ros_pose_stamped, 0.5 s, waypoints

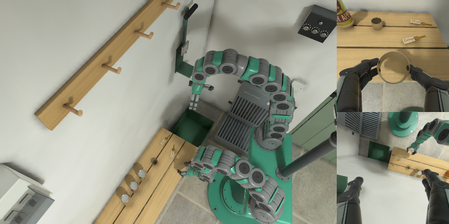R 559 -214 701, 0 0 -100, 0 100 0, 126, tips 0 -75 146, 12 74 147, -12 74 147. L 542 8 64, 64 -25 -73, -36 -93 0, 57, tips 0 38 145, 12 -36 146, -12 -35 147. Camera 553 539 1864, 10 -47 -88, -97 -23 2
right_pose: {position: {x: 0.5591, y: -0.2136, z: 0.7012}, orientation: {x: 0.000, y: -1.000, z: 0.000, w: 0.000}}
right_gripper: {position: 0.1261}
right_thumb: {thumb_x: 0.0000, thumb_y: -0.0749, thumb_z: 0.1456}
right_index: {index_x: 0.0115, index_y: 0.0736, index_z: 0.1467}
right_middle: {middle_x: -0.0115, middle_y: 0.0736, middle_z: 0.1467}
left_pose: {position: {x: 0.5417, y: 0.0075, z: 0.0642}, orientation: {x: 0.915, y: -0.171, z: 0.360, w: 0.068}}
left_gripper: {position: 0.0565}
left_thumb: {thumb_x: 0.0000, thumb_y: 0.0384, thumb_z: 0.1454}
left_index: {index_x: 0.0115, index_y: -0.0356, index_z: 0.1465}
left_middle: {middle_x: -0.0115, middle_y: -0.0349, middle_z: 0.1466}

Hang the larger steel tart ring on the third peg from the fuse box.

right_pose: {position: {x: 0.5590, y: -0.2137, z: 0.7012}, orientation: {x: 0.000, y: -1.000, z: 0.000, w: 0.000}}
left_pose: {position: {x: 0.5761, y: -0.0047, z: 0.2505}, orientation: {x: 0.920, y: -0.174, z: 0.344, w: 0.067}}
left_gripper: {position: 0.0416}
left_thumb: {thumb_x: 0.0000, thumb_y: 0.0297, thumb_z: 0.1444}
left_index: {index_x: 0.0115, index_y: -0.0245, index_z: 0.1446}
left_middle: {middle_x: -0.0115, middle_y: -0.0285, middle_z: 0.1459}
